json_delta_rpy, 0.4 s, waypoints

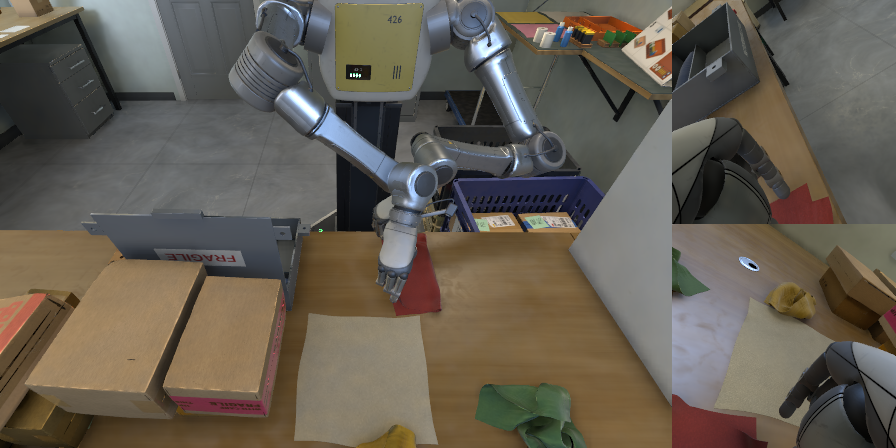R 643 43 59, 0 0 -100, 94 -33 0, 26, tips 14 21 134, 17 80 136, 7 47 80, -11 43 71. L 449 51 29, -2 17 -99, -14 98 17, 18, tips 15 -27 134, 16 -74 135, 7 -47 80, -11 -44 72. Base. Camera 1099 -71 682, -72 -3 -69, -3 100 -1

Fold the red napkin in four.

{"right": {"position": {"x": 0.5, "y": -1.0, "z": -33.7}, "rotation": {"roll": -0.1, "pitch": 0.0, "yaw": 0.2}, "thumb": {"thumb_x": 0.2, "thumb_y": 0.4, "thumb_z": 0.0}, "index": {"index_x": 0.0, "index_y": 0.1, "index_z": 0.0}, "middle": {"middle_x": 0.0, "middle_y": -0.1, "middle_z": -0.6}, "ring": {"ring_x": 0.0, "ring_y": 0.0, "ring_z": 0.1}}, "left": {"position": {"x": 0.0, "y": 0.3, "z": -11.6}, "thumb": {"thumb_x": -0.4, "thumb_y": 0.1, "thumb_z": 0.0}, "index": {"index_x": -0.1, "index_y": -0.2, "index_z": 0.0}, "middle": {"middle_x": -0.1, "middle_y": -0.1, "middle_z": -0.7}, "ring": {"ring_x": -0.1, "ring_y": 0.3, "ring_z": 0.0}}, "base": {"forward": 0.0, "left": 0.1, "turn_left": 0.0}}
